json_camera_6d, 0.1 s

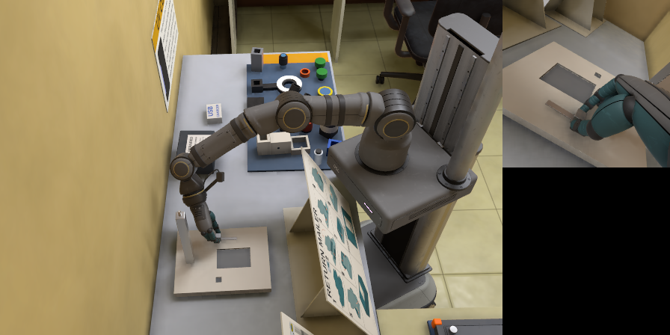R -93 186 1401, 37 59 72, 1 77 -64, 6, tips 13 27 105, 13 53 105, 6 38 53. Base. Camera 1225, -3 -64 -76
{"arm": {"position": [-0.093, 0.186, 1.401], "rotation": [0.928, -0.242, -0.285, 0.006, 0.772, -0.635], "gripper": 0.006, "thumb": [0.013, 0.027, 0.105], "index": [0.013, 0.053, 0.105], "middle": [0.006, 0.038, 0.053]}, "base": [0.000, 0.000, 0.000]}

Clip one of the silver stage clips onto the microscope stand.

{"arm": {"position": [-0.093, 0.186, 1.401], "rotation": [0.928, -0.242, -0.285, 0.006, 0.772, -0.635], "gripper": 0.015, "thumb": [0.013, 0.021, 0.105], "index": [0.013, 0.058, 0.105], "middle": [0.006, 0.038, 0.056]}, "base": [0.000, 0.000, 0.000]}
